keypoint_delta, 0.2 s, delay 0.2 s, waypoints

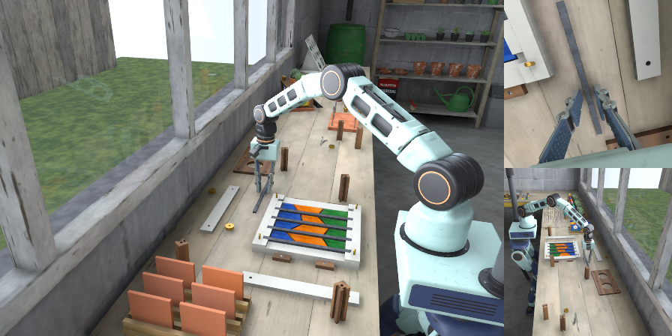R 52 684 1265, -1 100 0, -97 -1 25, 26. Base. Camera 708, 0 43 90, 100 -1 0

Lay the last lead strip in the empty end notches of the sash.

R500500500500500499500500499 B500500500
